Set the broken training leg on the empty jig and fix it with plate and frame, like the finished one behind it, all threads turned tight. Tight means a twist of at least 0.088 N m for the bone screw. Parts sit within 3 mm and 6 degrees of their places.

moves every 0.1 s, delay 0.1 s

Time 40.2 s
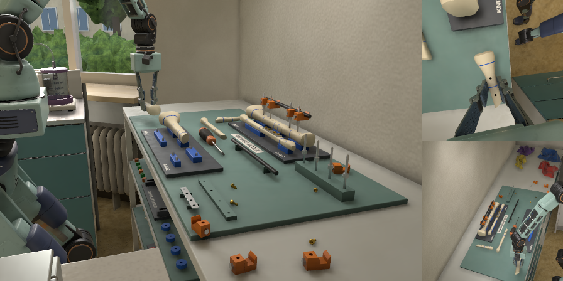C517 R444566584500600501410500456024e415439527

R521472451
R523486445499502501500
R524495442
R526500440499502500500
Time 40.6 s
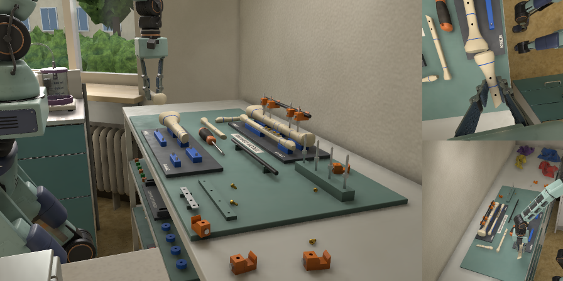C517 R453556563500600501409500458024e412430511

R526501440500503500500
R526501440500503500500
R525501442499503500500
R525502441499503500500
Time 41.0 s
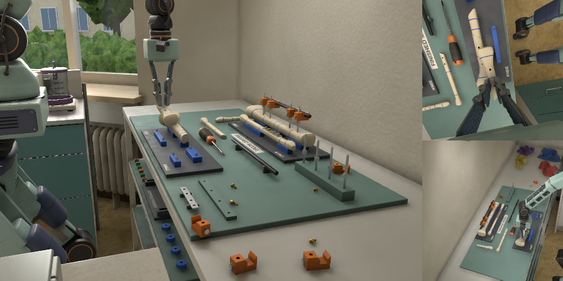C517 R465556537500600501408500462013e412427500

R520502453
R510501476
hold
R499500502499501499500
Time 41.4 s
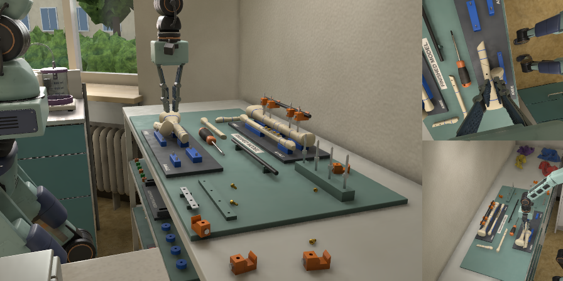C517 R472557521499600501407500464013e414426494

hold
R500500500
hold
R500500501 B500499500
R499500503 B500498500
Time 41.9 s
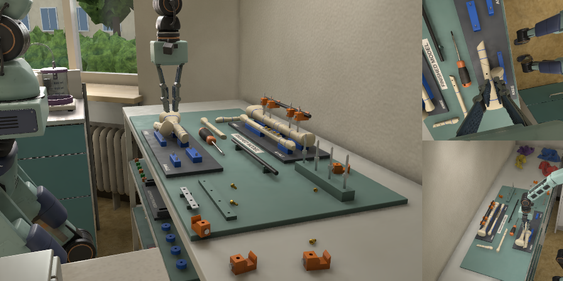C517 R472557522500600501406500465013e413426494

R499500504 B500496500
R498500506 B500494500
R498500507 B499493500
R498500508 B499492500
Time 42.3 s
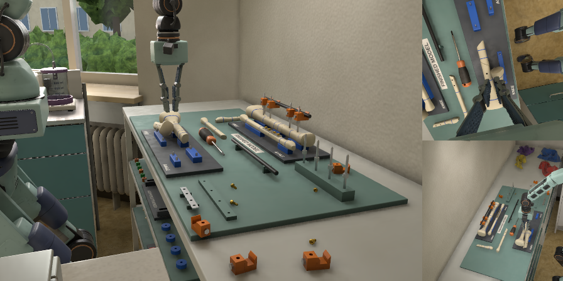C517 R472557522500600500406500465013e414426493

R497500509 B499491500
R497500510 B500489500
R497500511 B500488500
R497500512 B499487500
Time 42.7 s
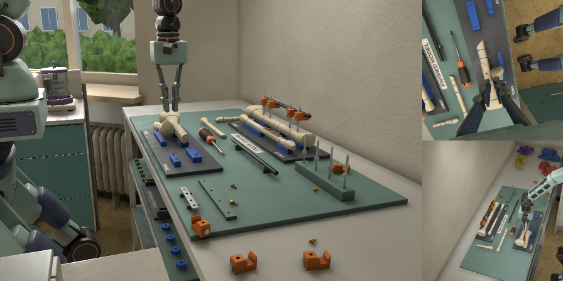C517 R472557522500600500406500465013e415427491

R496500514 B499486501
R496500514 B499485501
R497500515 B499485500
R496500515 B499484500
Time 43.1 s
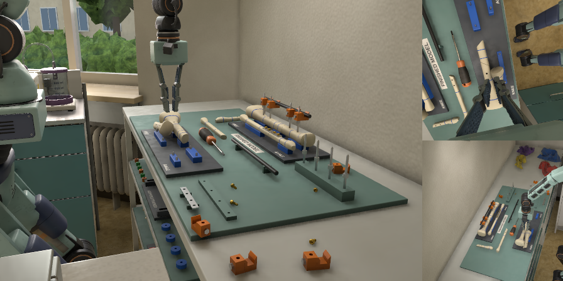C517 R472557522500600500407500464013e416427488

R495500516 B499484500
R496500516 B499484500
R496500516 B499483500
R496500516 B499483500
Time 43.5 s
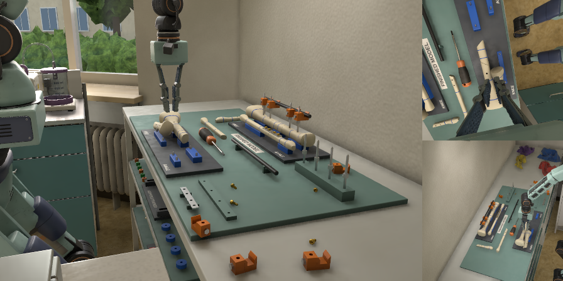C517 R471557522500600500407500464013e418428484

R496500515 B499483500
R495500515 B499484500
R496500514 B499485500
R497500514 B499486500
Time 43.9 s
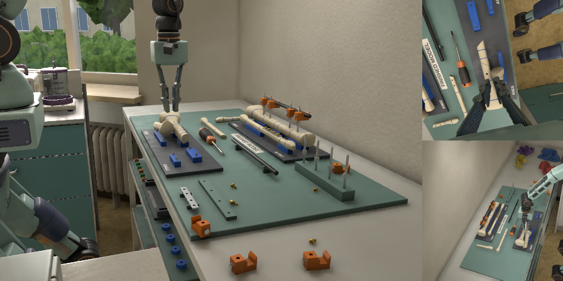C517 R471557522500600500407500464013e421428480

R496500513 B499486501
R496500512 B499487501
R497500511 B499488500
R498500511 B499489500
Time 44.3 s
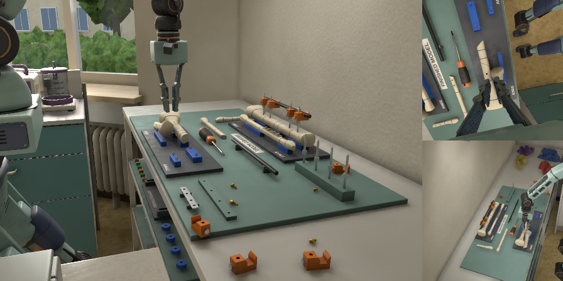C517 R471556522500600500407500464013e422429476

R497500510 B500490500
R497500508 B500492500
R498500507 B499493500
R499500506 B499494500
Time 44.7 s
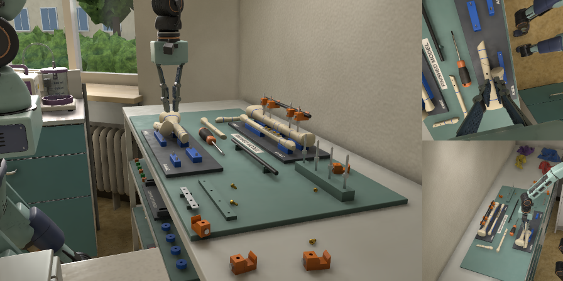C517 R471557522500600500407500464013e424430474

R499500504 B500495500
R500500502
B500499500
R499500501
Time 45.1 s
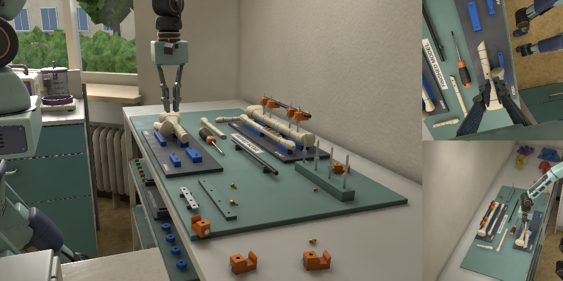C517 R472557522500600501407500464013e424430473

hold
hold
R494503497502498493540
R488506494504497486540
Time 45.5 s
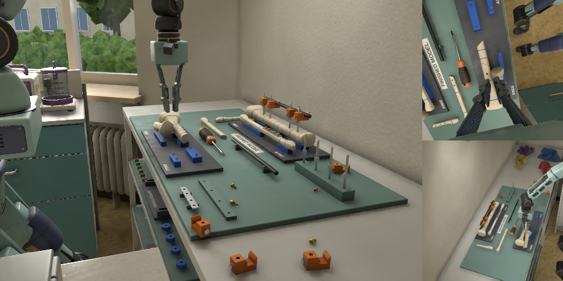C517 R471557522501600501407502464013e424430473

R485506493505496483540
R487507493505496481540
R487507494505496482532
R487504496504496486500
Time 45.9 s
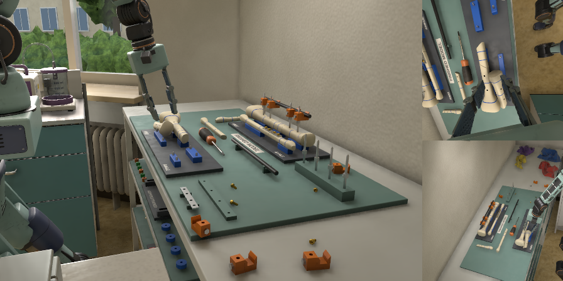C517 R466560519527596509413529460053e411425471

R490504497503497491500
R494503498
R498501499500500499500
hold
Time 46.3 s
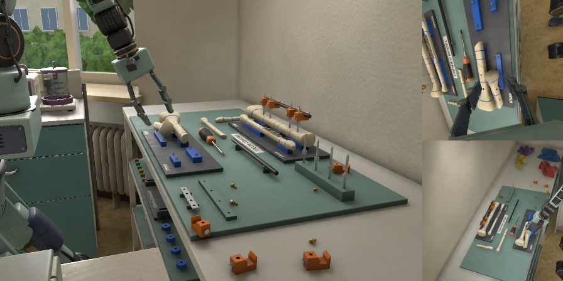C517 R462561517537592515418540458064e400423475

hold
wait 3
R500501500500500500489
R501503500
R502504499
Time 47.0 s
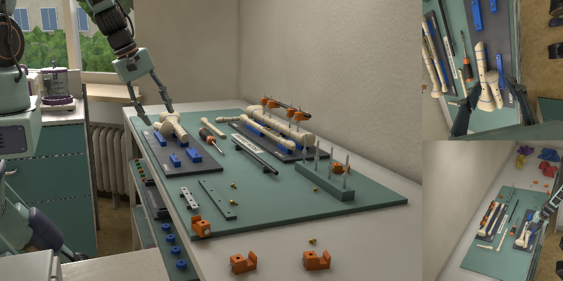C517 R462561517537592514418540458064e400424475

R503505499
R503505500
R502505500
R502504500
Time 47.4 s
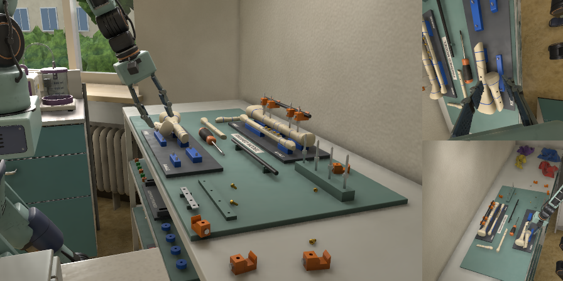C517 R463564517537592514418540458053e401425478

R503504500
R503505500
R503505499
R502504500
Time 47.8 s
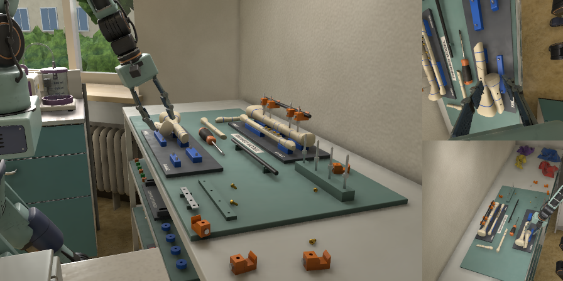C517 R464566517537592514418540458053e402426481

R502504500
R501504500
R501503501
R501503501
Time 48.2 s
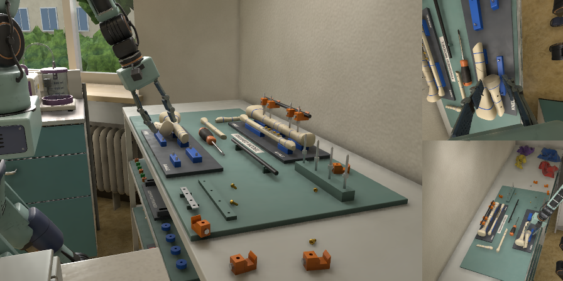C517 R465568517537592514418540458053e402427483

R502503501
R502503501
R501503500
R501503500
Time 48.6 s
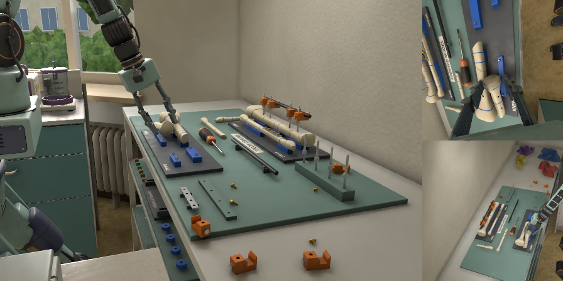C517 R466569517537592514418540458053e402428485

hold
hold
hold
R500500500501500500482
hold
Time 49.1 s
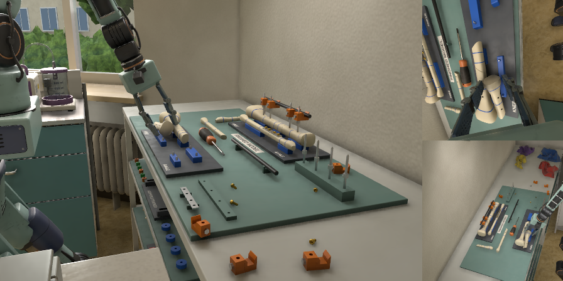C517 R466570517537592514418540458053e403429486

R499500499500500500500
hold
hold
R500500500
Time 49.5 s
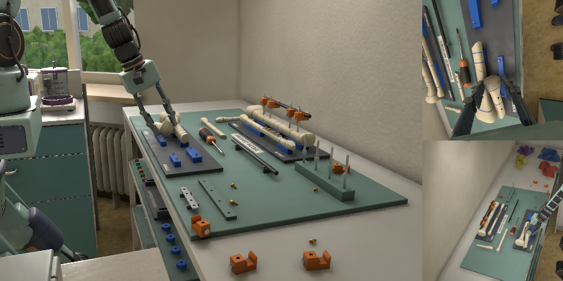C517 R466570517538591515418540459046e402429487

hold
hold
R499499499
R498496498499500500500
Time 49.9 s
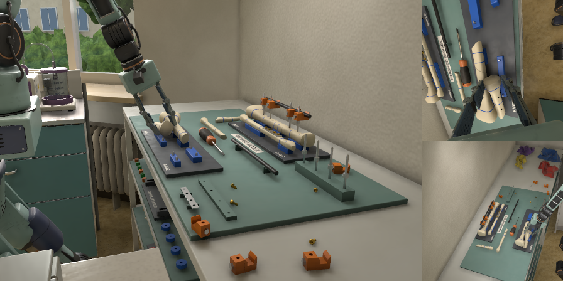C517 R466570517537591515418540459046e402429486

R496494496498500499500
R496492495498500499500
R494490495498500499500
R494488493497500499500e488494490
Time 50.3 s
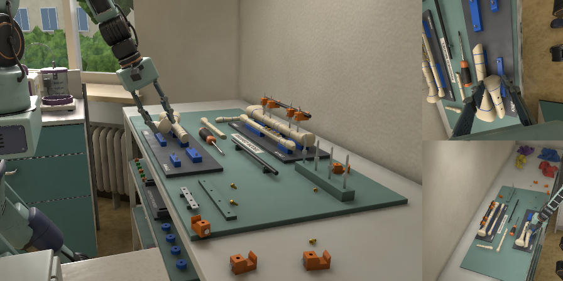C517 R464567516538591513419540458046e400427484

R496485492
R497482492499500499500
R499482492
R499485493
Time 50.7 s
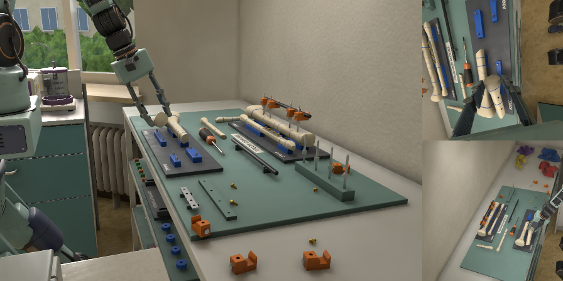C517 R463561513540591510419540457046e396423477

R500491496
hold
hold
hold
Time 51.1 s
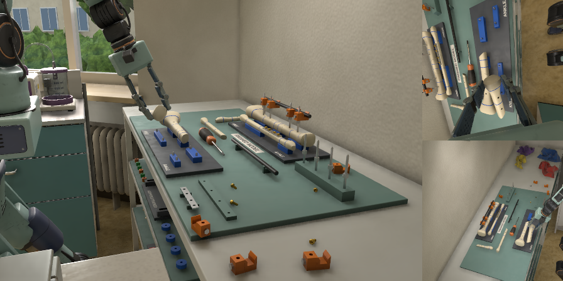C517 R462556511540591510419540457046e395421470

hold
hold
hold
R504491499500500501500
R510482497500500502500
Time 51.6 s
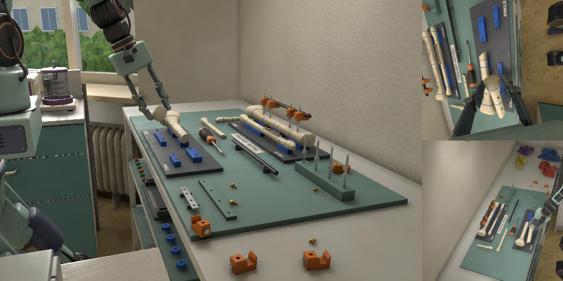C517 R463556511540591510419540456046e395421471

R519483494500501506500
R527489491499502510500
R532492490499502512500
R536498483499503517500
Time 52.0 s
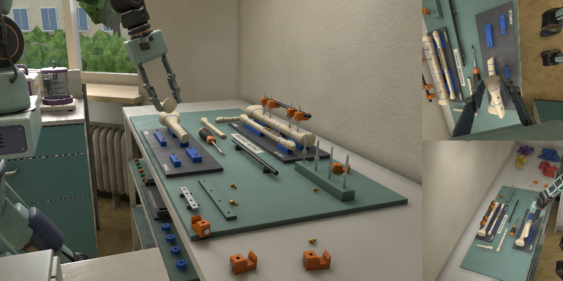C517 R472550508530595508414530458046e400420465

R540504476498504523500
R539510469498504528500
R534513460497505531500
R527514452496506531500
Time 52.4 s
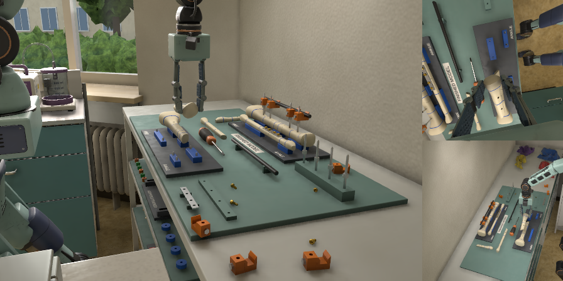C517 R489552496493600503407494463046e422428470

R519515448495505529500
R511516448495504524500
R505517453496503517500
R501515466497501509500
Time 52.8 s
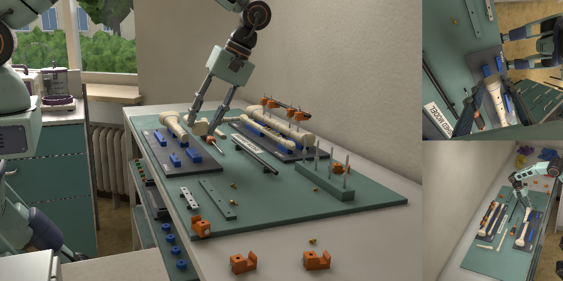C517 R496559475454589499415456471046e452450470

R499513480498500504500
R499508491499500502500
hold
hold
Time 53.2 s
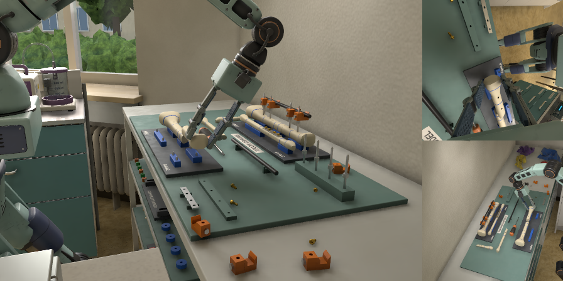C517 R496564467448585498419449472046e459457467

hold
hold
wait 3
R500502501
R500504501
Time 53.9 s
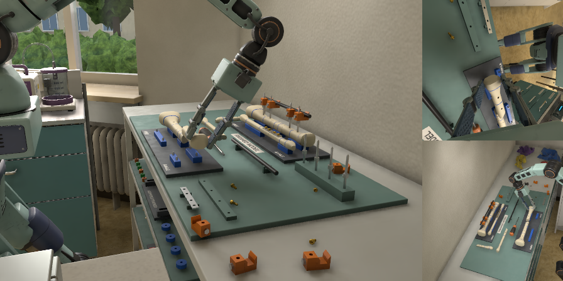C517 R496564467448585497418449472046e459457467

R499505501
R499504500500500499500
R499504500
R500504501
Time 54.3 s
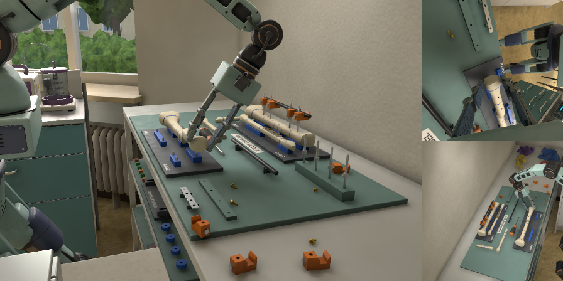C517 R496566467448586497418450472046e459458467

R500505502
R499505502
R499504501
R500503501
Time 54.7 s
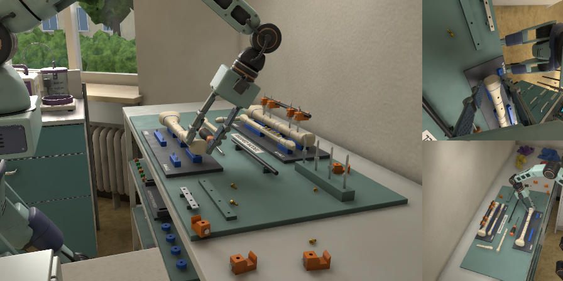C517 R496568468448586497418450472046e459458468

R500503500
R500503500
R499503499
R499503499
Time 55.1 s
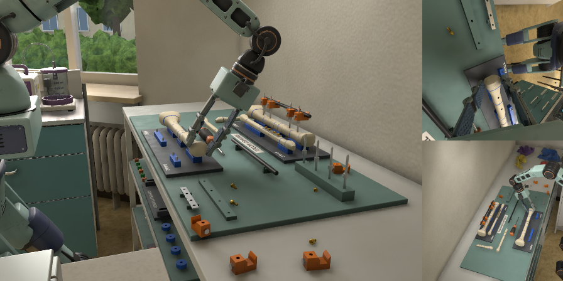C517 R496569468449586498418450472046e460459468

R499503499
R499503499
R499502499
hold
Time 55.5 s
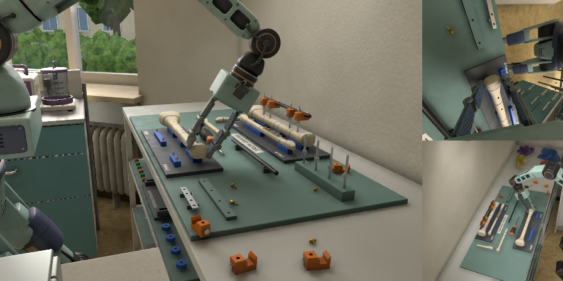C517 R496570468449586498418450472046e460459468

hold
R499501499500500500526
hold
hold
hold
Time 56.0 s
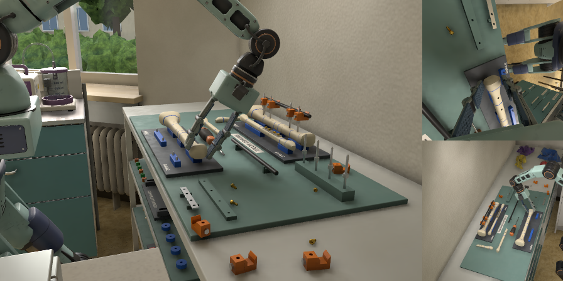C517 R495571468449586498418450472054e460459468

hold
hold
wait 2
R500493500
R500486500
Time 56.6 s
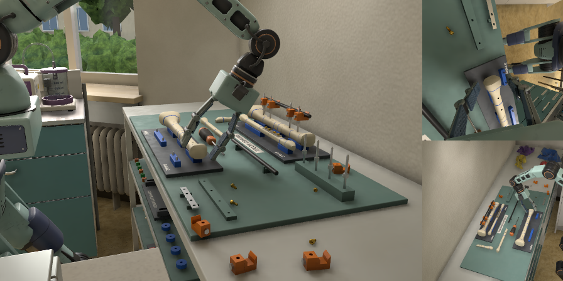C517 R495571468449586498418450472072e460459468

R500480500
R500478501
R500475504
R500475510500500500468
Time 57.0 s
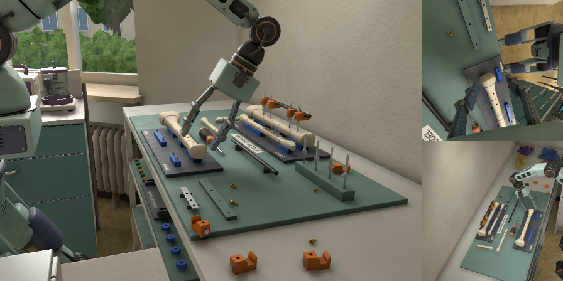C517 R496563468449586498418451472072e457455467

R502480527500500497500
R504486545500500494500
R504494555500499492500
R504501559501499490500
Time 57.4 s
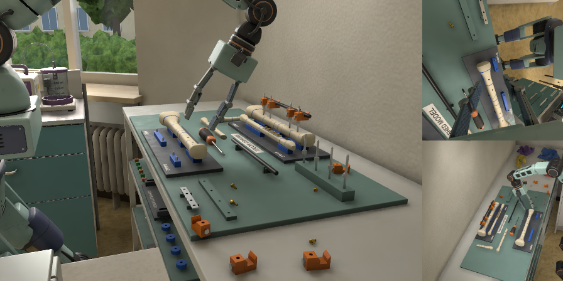C517 R496554479453588498415455472053e452451471

R505505560501499489500
R505506558501500488500
R505507558502500487500
R505506558502499487500
